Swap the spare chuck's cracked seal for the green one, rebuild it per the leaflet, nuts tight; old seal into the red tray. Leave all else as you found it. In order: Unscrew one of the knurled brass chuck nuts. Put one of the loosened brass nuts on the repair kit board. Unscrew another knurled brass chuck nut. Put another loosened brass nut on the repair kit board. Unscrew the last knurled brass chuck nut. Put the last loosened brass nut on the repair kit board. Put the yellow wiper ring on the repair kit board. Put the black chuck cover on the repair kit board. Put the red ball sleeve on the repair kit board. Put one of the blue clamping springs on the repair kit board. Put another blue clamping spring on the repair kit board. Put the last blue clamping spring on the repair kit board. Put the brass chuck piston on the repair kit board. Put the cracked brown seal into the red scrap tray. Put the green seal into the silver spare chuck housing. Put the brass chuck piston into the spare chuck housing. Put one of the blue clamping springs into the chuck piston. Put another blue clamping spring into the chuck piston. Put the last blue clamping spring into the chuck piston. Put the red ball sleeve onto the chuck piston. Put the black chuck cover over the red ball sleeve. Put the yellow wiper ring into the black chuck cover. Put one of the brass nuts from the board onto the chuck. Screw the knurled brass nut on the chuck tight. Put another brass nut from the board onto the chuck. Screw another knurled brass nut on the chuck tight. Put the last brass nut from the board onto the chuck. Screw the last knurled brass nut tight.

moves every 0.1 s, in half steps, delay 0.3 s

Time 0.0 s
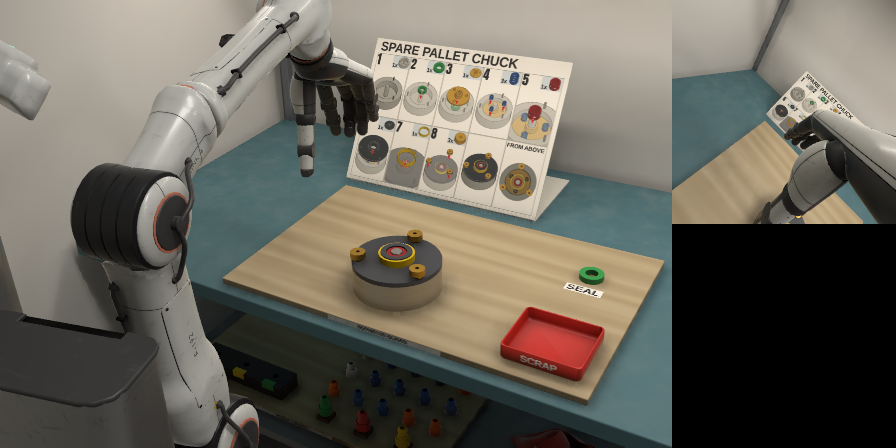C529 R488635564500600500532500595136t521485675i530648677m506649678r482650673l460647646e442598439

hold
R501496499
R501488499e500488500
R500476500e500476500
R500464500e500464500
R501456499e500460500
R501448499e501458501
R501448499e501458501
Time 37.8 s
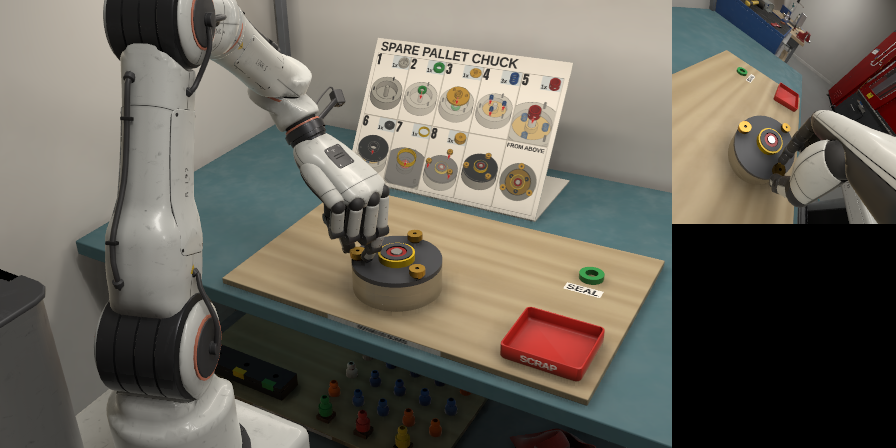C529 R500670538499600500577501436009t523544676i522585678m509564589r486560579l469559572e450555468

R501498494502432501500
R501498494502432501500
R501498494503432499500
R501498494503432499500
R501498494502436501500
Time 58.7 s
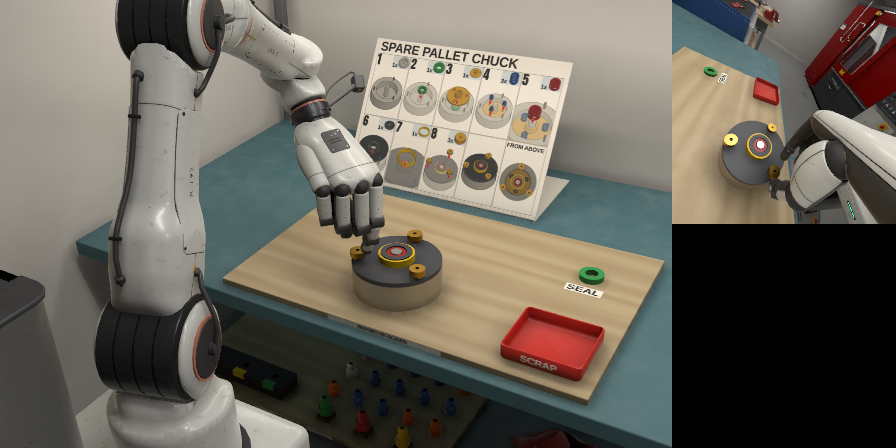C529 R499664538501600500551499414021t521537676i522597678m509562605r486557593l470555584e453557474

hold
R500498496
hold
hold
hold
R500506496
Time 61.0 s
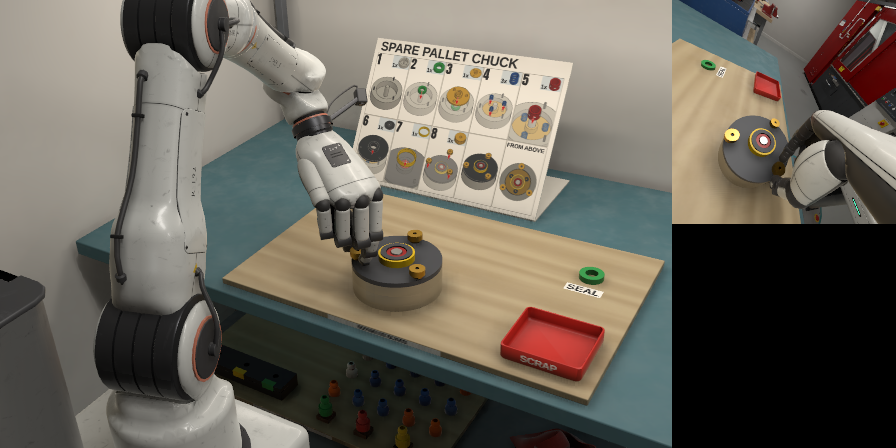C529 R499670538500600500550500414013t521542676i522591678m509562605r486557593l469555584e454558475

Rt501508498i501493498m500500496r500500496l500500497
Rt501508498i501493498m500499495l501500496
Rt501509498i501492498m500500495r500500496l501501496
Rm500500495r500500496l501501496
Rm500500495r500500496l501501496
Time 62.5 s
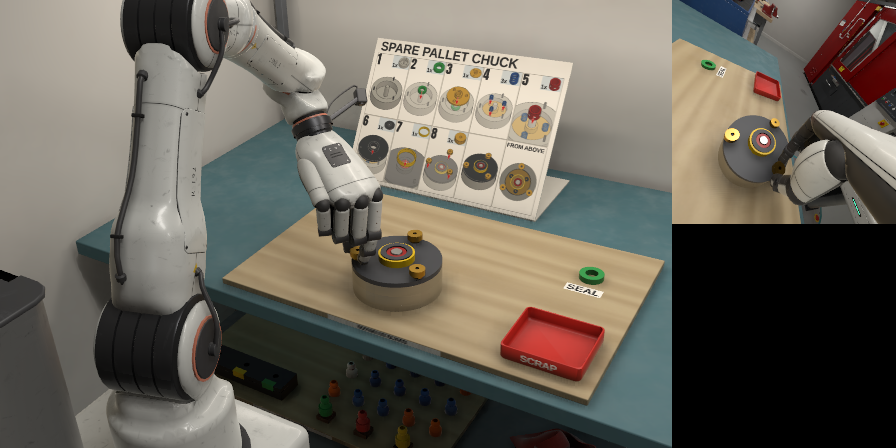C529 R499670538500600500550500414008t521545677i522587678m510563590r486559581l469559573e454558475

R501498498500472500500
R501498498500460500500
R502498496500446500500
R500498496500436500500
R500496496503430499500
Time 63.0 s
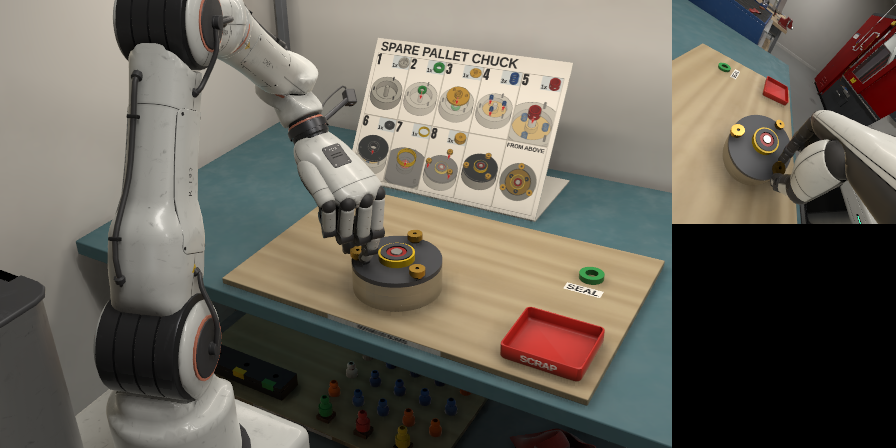C529 R499670538500600500564500423008t521546677i522587678m509564589r485561580l468559573e452557473

R502498496503428499500
R502498496503428499500
R501498498501428498500
R501498498501428498500
R502498496502428501500t501508498i501492498
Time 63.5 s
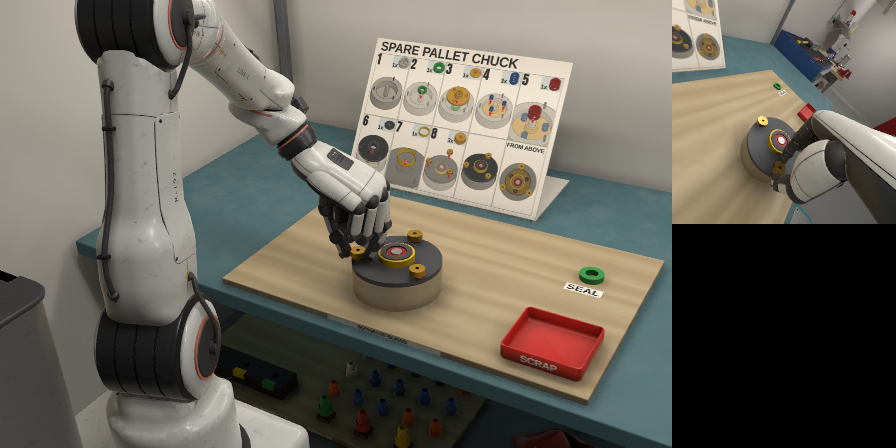C529 R499670538500600499597500476008t521546677i522587678m509564589r485561580l468559572e448551458

R500498496502430501500
R501498498503432499500i501493498
R501498498504442502500t500507498
R501498498504454502500
R501498498502468501500i501491498
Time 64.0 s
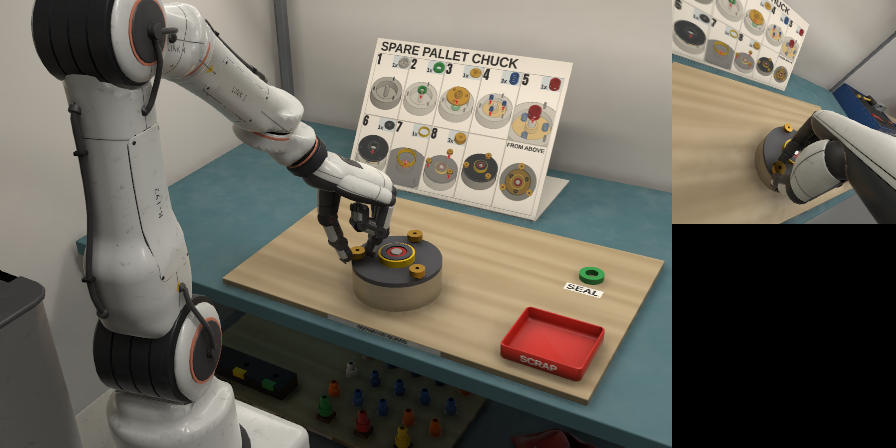C529 R500670538500600499591500543008t522546677i522587678m509564589r485561580l468559572e444549439

R501498498502480501500t500508498i501490497
R501494498502492501500
R502492496
R501494498t501508498
hold
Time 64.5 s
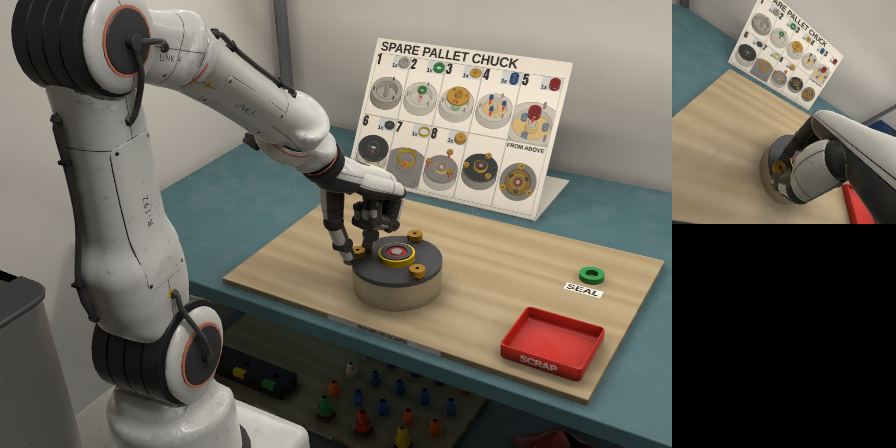C529 R500670538500600499571500570008t521547677i522588678m509564589r485561580l468559572e441549434

hold
hold
hold
R500498500
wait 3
R501490498
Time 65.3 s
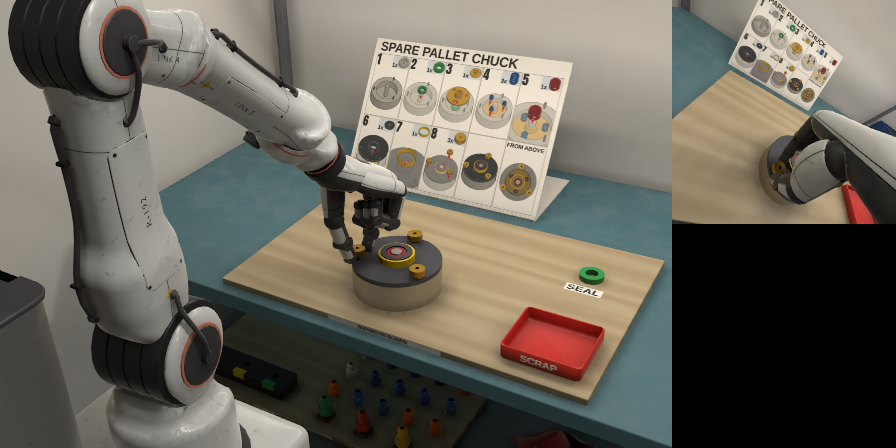C529 R500669538500600500571500570008t522546677i522587678m509564589r485561580l468559572e441549433

R498478499
R492470502500504500500
R483470506500508500500
R469478510500514500500
R458488513500520500500
R455496516500522500500
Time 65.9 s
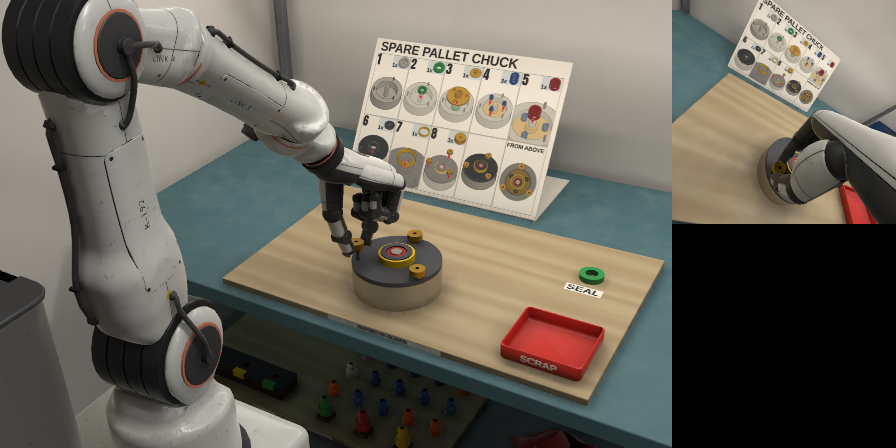C529 R499665538500600500572500569008t522546677i522587678m509564589r485561580l468559572e440549431

R453498520500524500500
R443500521499528502500
R432500524499532502500
R423504528497536501500
R422510530497538501500
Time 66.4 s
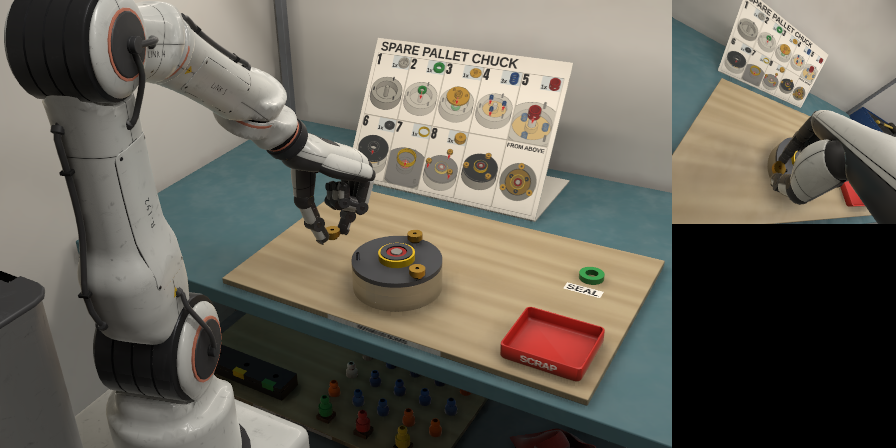C529 R489662542500600501584499555008t522546677i522587678m509564589r485561580l468559572e441549430

R428536527499534502500
R441562520499528502500
R466576511498516504500
R486578504498506504500
R499558497
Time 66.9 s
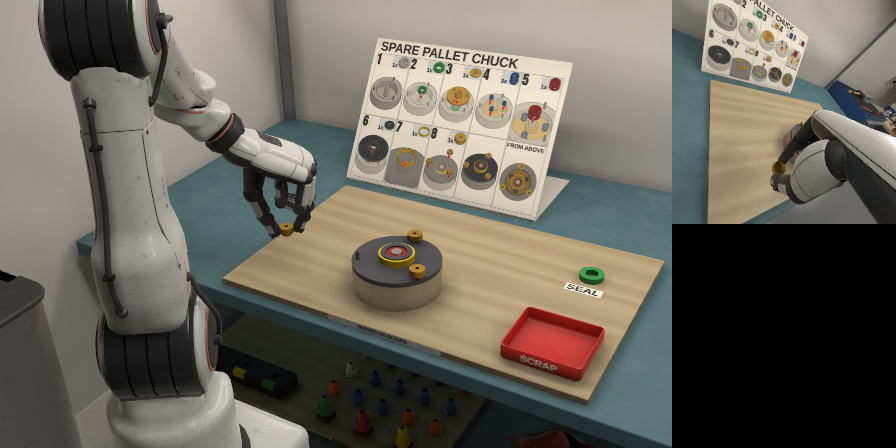C529 R469665549501600501597499524008t522546677i522587678m509564589r485561580l468559572e443549446

R500538496501500503500
R501520498
R501512498t500506498i501493498
Rt500502499i500498499
Rt500499500i500501500
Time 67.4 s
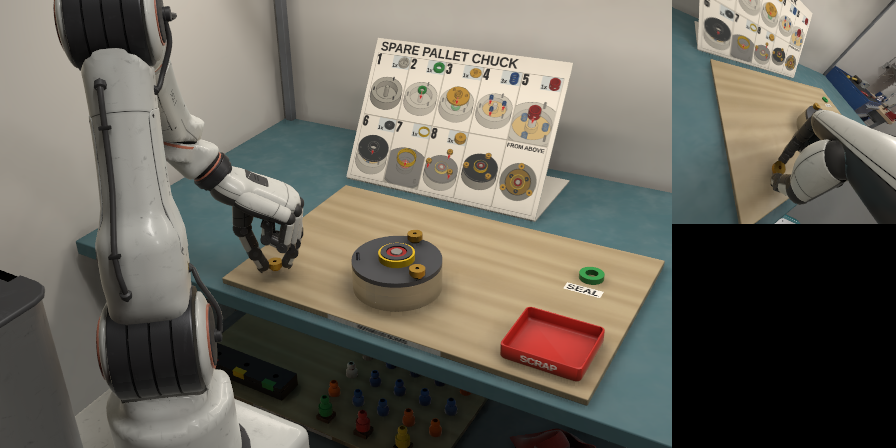C529 R464682551500600500599500516008t522546677i522587678m509564589r485561580l468559572e440552461

Rt500499500i500502500
Rt500498500i500502500
Rt500498500i499502500
Rt500494500i499505500m500499502r500499502l500499502
Rt500493500i499507500m500501505r500500505l500500504
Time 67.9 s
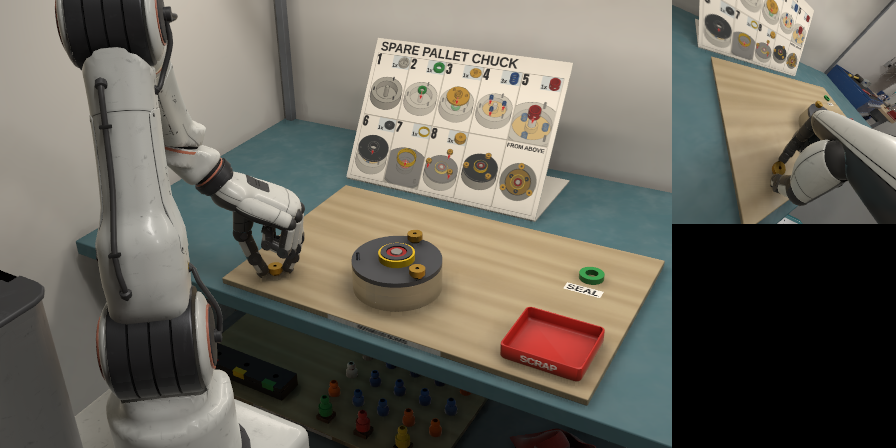C529 R464684551500600500599500516010t521545677i522589678m509564589r485561580l468559572e440552462

Ri500505500m500500507r500498505l501497507
Rm500496508r501496506l501499504
Rm500498509r500497506l502498506
Rr500498505l501499506
Rm500502505l501498504
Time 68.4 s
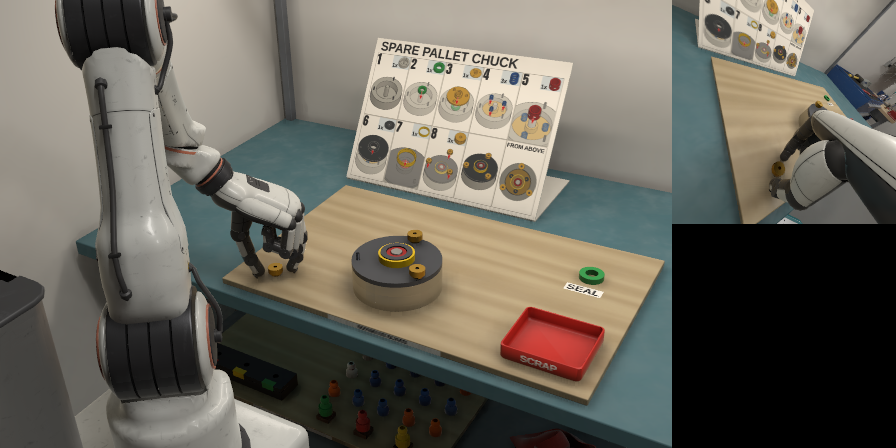C529 R464684551500600500599500517022t521537677i521596678m509564594r485560584l468558577e440552462

Rm500500503r500500503l500500502
Rm500500503
Rr500501502l501500501
hold
hold
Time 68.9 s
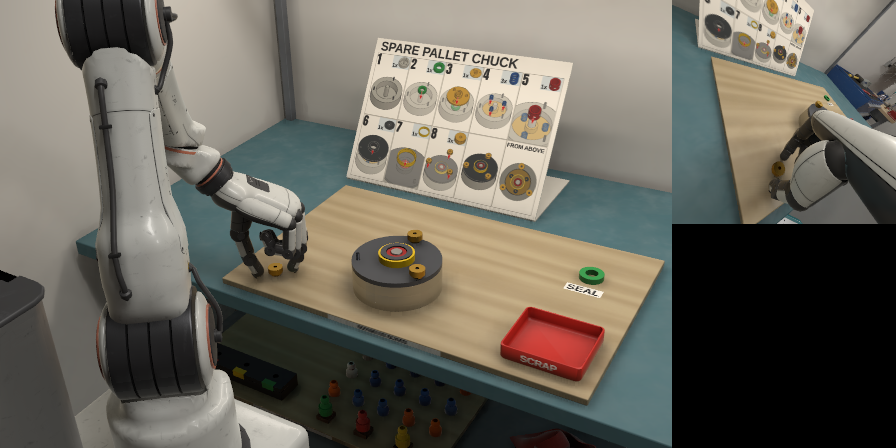C529 R464684551500600500599500517021t521537677i522597678m509562604r486556592l469556584e440552462

R501488498r500500501
R501472498
R501452498
R504434497500504500500
R513422498500516500500
R523422499500530500500
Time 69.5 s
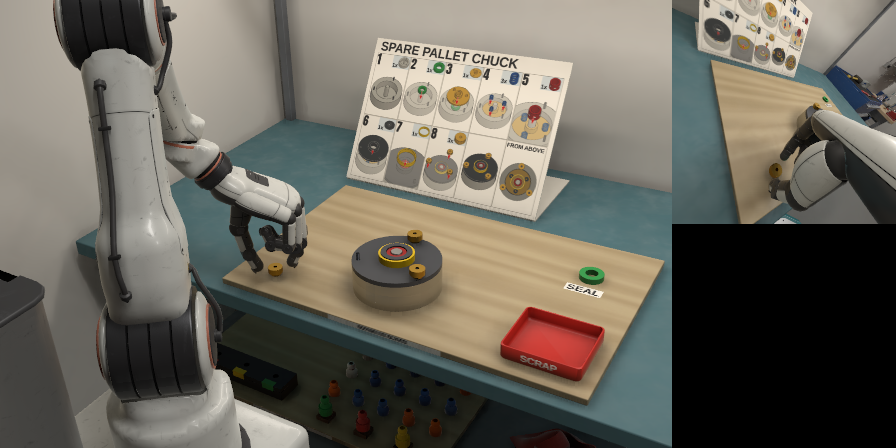C529 R464680551500600500599500517021t521537677i522597678m509562605r486557594l470555585e441552460

R534446501500546500500
R544472499497560501500
R547492498497566501500
R548500499498568499500
R548502499498568499500
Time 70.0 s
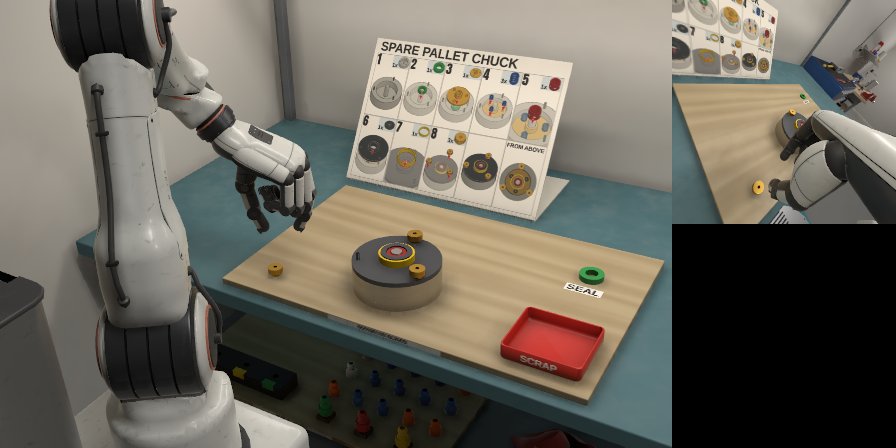C529 R469662551500600501599500489021t521537677i522597678m509562605r486557594l470555585e442551455

R548502499498566499500
R547502498498566499500
R548502497498568499500
R549502498500568500500
R549500498500566500500
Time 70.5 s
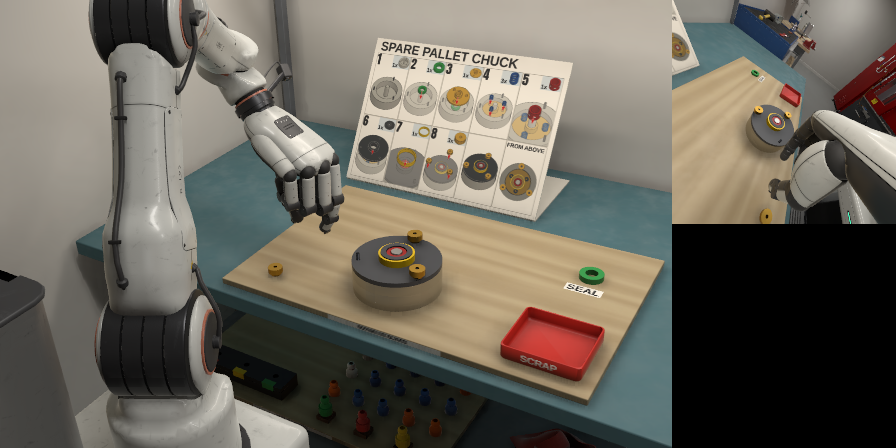C529 R482662551500600500574500433021t521537677i522597678m509562605r486557594l470555585e445556473

R549500498500566500500
R549500498500566500500
R549500498500566500500
R549500498500566500500
R548502497500566500500
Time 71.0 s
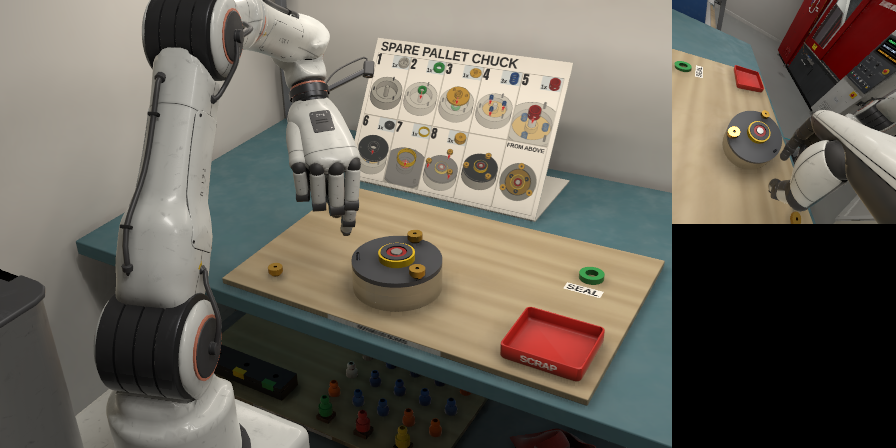C529 R495662551500600500519500402021t521537677i522597678m509562605r486557594l470555585e456565487

R549502498500566500500
R549500498502566501500
R549498498503564499500
R545498497503560499500
R540500497502556501500
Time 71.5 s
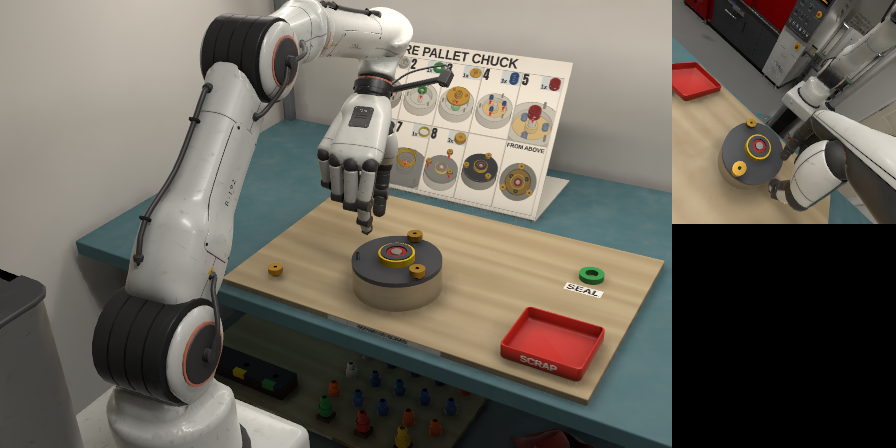C529 R508662552500600499456499410021t521537677i522597678m509562605r486557594l470555585e470575494

R534500496502548501500
R530500496503540499500
R527502497503536499500
R526506498503534499500
R519512499501524498500
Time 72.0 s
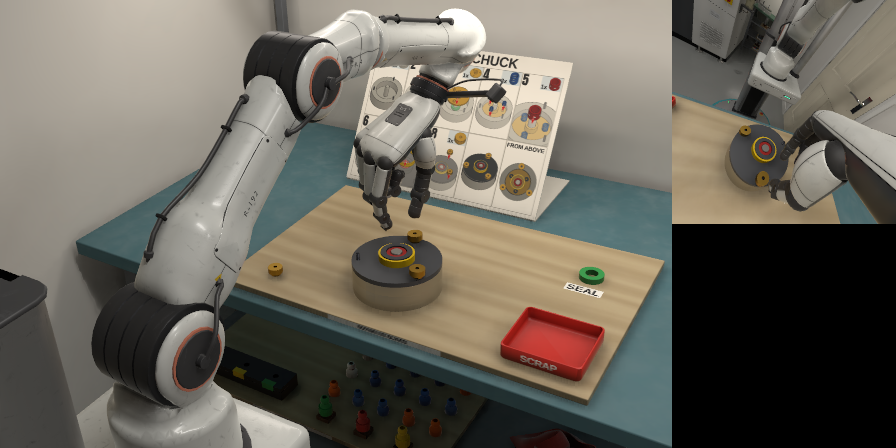C529 R519662551499600499417499444021t521536677i522597678m509562605r486557594l470555585e483581493

R511514497501514498500
R504508497503506499500
hold
hold
hold
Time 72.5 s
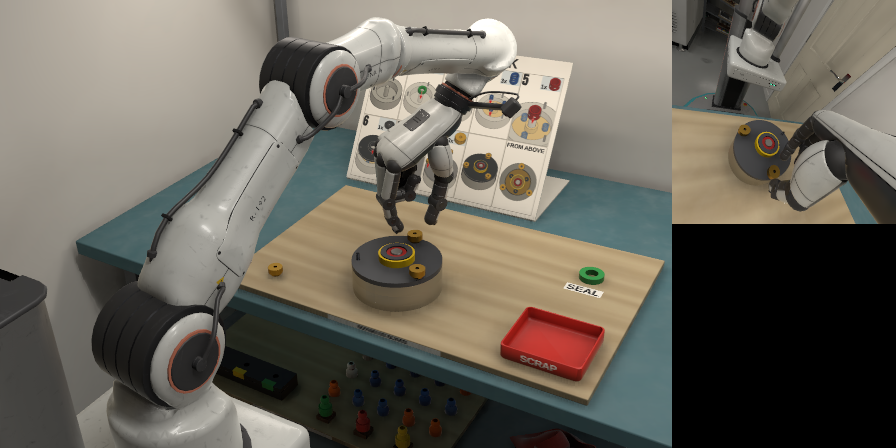C529 R524665551499600499406499465021t521537677i522597678m509562605r486557594l470555585e488583491

R498506499
R498514499
R498518499
R499518497
R499514497
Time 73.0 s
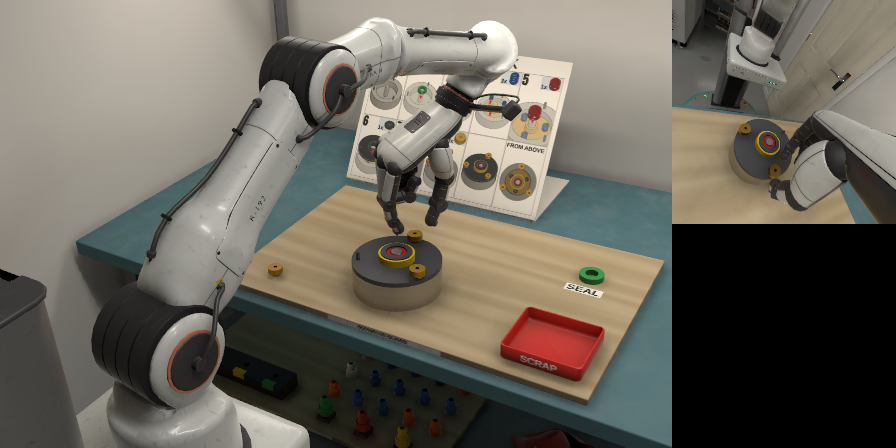C529 R524666552500600500406500465021t521537677i522597678m509562605r486557594l470555585e488582490

R499510497501500498500
hold
hold
hold
Rt500503500i500497500
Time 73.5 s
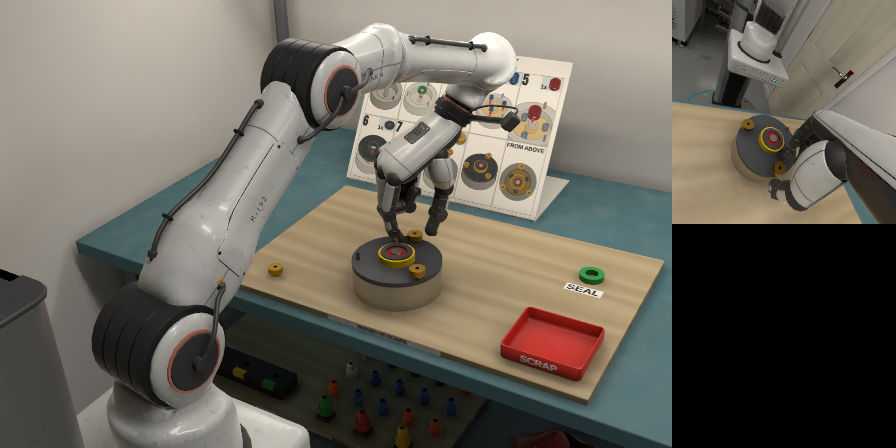C529 R524670551500600500406500465021t521537677i522597678m509562605r486557594l470555585e488583491

Rt500509500i500492500
Rt500502500i500499500
Rt500505499i500495499m500500498r500501498l500500498
Rt501509498i501491498m500499495r500500496l501500496
Rm500499495r500500496
Rm500500495r500500496l501501496
Rt500506499i500494499m500500495r500500496l501501496
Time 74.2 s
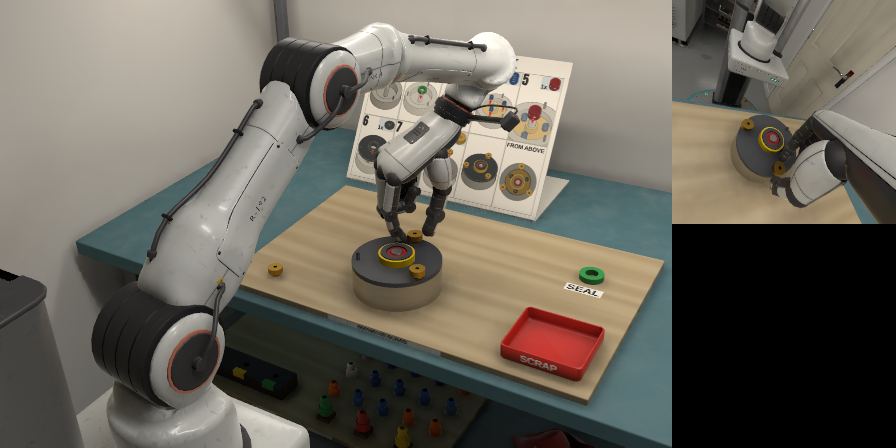C529 R524670552500600500406500465014t521542677i522592678m509562605r486557594l470555585e488583491

Rr500500496
Rt501507498i501493498m500500496r500501496l500501497
Rt500508498i501492498m500500496r500501496l500501497
hold
Rm500500496r499501496l500501497
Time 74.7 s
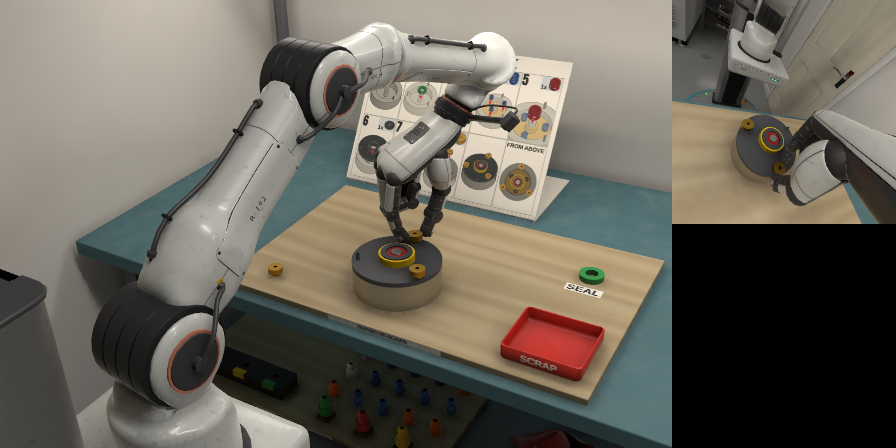C529 R524670552500600500406500465007t521546676i522588678m509561597r486557587l470556578e488583491

hold
Rt501508498m500501497r499502498l500501498
hold
Rm500502498r500502499l500501499
hold
